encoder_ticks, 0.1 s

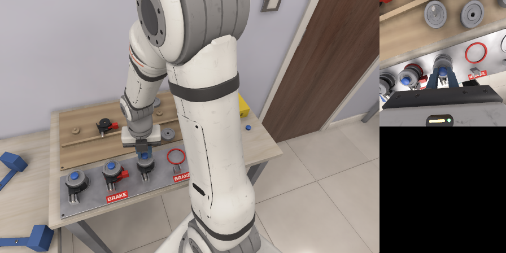R joints 13 17 136 0 27 27, 406 -82 959, 0 0 -100, -65 -76 0, 21. Torso joints 553. Base. Camera 50 155 1594, 39 -52 -76, -74 -66 6
2200,2241,3594,2050,2357,2359,21,553,0,0,2048

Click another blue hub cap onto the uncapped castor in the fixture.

2200,2250,3594,2050,2350,2359,10,553,0,0,2048
